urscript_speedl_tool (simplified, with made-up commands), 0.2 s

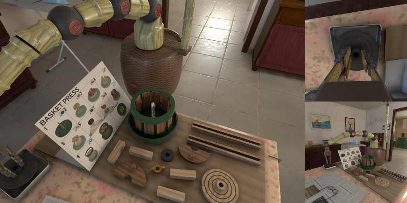R -524 667 308, 2 100 2, 47 -2 88, 29. Base. Camera 1519, 0 71 70, 100 0 0

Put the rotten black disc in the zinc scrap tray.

speedl(in_tool([-0.001, 0.004, 0.079, 0.00, 0.00, 0.00]), a=5)
rq_move(216)
set_base([0.000, 0.000, 0.00])
